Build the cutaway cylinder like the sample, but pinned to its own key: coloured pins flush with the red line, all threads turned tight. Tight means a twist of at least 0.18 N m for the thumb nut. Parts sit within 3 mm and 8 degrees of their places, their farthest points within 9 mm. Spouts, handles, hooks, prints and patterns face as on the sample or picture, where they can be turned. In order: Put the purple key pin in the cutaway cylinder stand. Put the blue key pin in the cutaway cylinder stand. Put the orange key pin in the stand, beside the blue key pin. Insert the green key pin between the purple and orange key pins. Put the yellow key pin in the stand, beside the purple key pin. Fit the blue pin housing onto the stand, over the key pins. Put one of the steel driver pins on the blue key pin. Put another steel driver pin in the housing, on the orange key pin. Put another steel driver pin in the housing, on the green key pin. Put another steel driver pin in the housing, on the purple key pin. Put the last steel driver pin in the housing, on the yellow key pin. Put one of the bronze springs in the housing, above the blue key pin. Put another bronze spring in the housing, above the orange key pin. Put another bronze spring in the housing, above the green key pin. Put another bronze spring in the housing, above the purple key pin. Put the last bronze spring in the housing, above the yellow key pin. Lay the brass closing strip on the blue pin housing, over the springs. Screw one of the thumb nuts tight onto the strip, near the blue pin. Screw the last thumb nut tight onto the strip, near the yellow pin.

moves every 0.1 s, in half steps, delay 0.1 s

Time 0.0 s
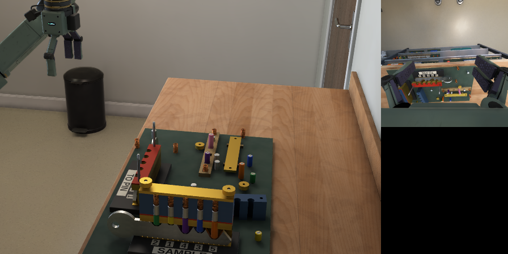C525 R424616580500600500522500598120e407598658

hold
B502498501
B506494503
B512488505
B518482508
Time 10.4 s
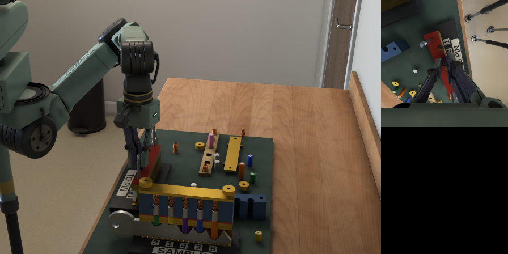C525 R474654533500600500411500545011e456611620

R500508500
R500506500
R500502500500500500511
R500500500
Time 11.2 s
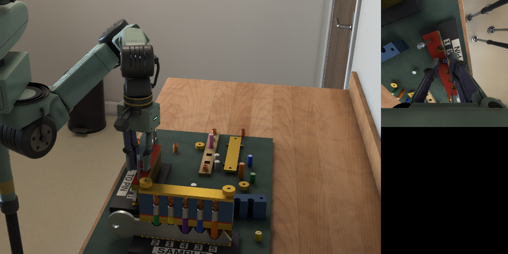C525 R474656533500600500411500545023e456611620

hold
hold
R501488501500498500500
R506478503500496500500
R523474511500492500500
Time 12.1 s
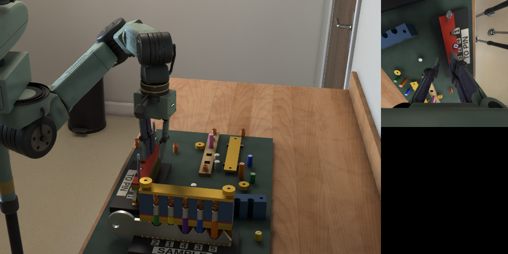C525 R486650538500600499407500536023e455611621

R602506552501488499500
R602510552501488499500
R603512553501488499500
R602514552501488499500
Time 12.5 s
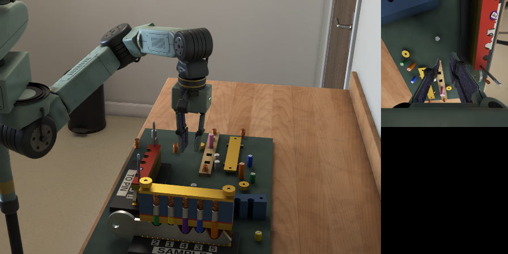C525 R506652549499600500404499527023e457614621

R603518550500488497500
R600522547500488497500
R599524546500490497500
R593528543501492499500
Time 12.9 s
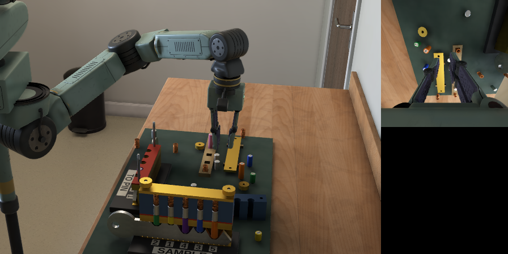C525 R527655560499600499402499518023e462618618

R580530536
R558530527
R535530519
R515522510500500497500
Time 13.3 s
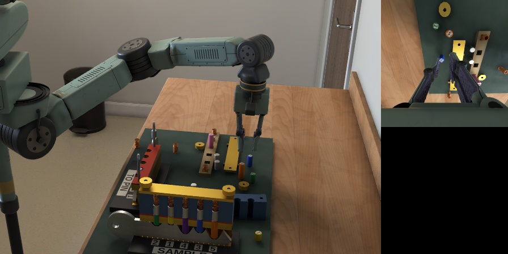C525 R541661566499600500401499516023e468622614

R506514506
hold
hold
hold
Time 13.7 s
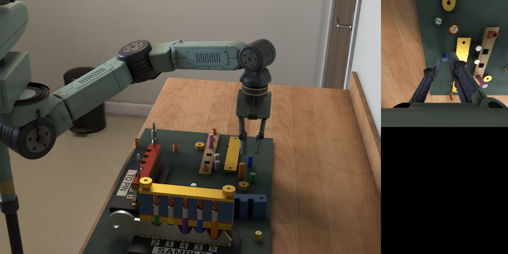C525 R543664568500600500401500516023e469624614

R501506501
R504514501
R503522500
R501522499
R500516500
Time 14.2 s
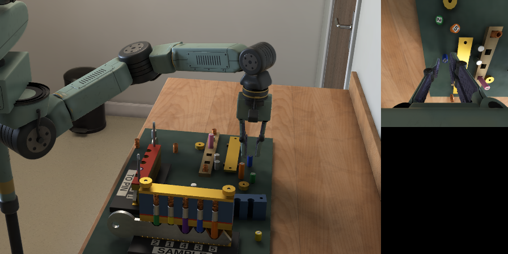C525 R544667568500600500401500516023e469625615

R499510501
hold
R500502500
hold
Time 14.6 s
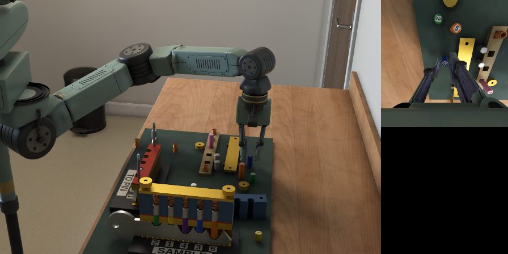C525 R544669568500600500401500516023e469626615

R500500500500500500486
hold
hold
hold
hold
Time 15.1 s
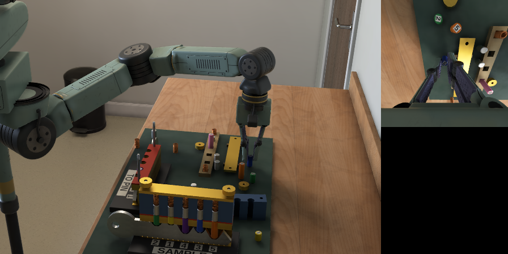C525 R544669568500600500401500516013e469626615

hold
R500500500500500500495
hold
R500492500500500500504
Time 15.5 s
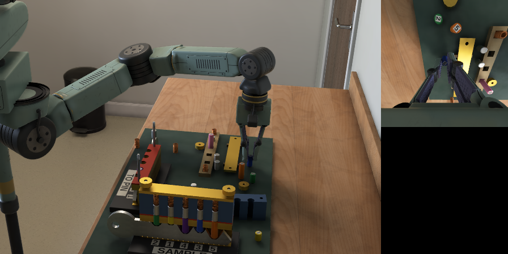C525 R544669568500600500401500516012e469626615

R499480499
R490464493
R475450483
R455442471
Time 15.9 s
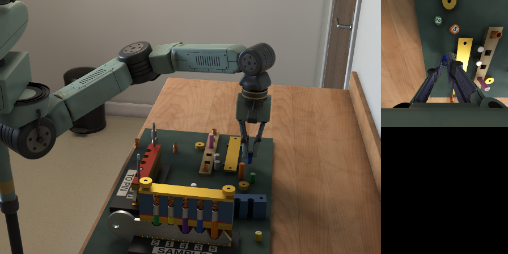C525 R543666568500600500401500516011e468624615

R435438463
R424440460
R417444461
R410448465e462460512
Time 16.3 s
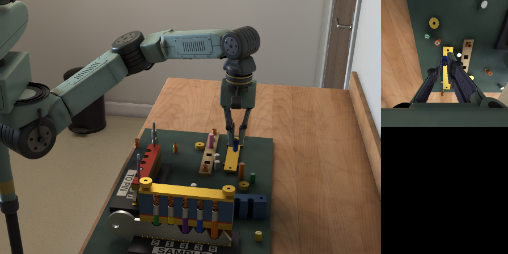C525 R531653561501600500401501516011e464617616

R405450470e459462515
R403452475
R398456482
R398462491
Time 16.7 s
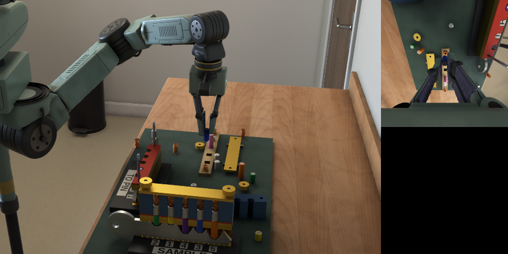C525 R514643555501600500401501516011e455609620

R397468498
R397474504
R407484511
R425500512
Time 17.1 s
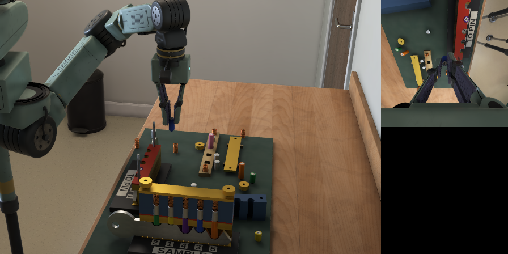C525 R490635553501600500401501516011e445606625

R448516510
R472534505
R490550501
R497556500
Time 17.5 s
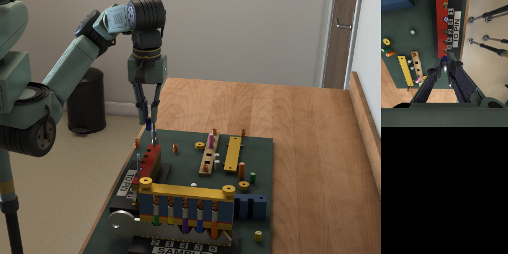C525 R478638555501600500401501516011e438608630

R500548500e496516510
R500534500
R500520500
R500510500
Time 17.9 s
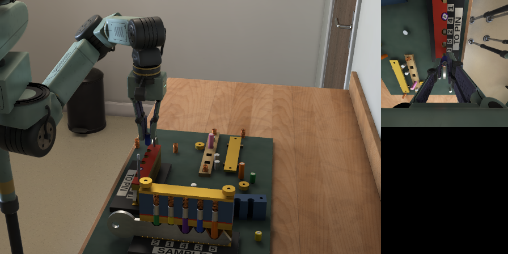C525 R478648555500600500401500516011e438612632

hold
hold
hold
R501502501
R501506501
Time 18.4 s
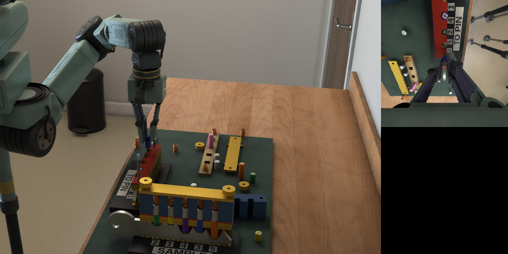C525 R478649555500600500401500516011e438613633

R501510501
R500512500
R500512500
R500512500
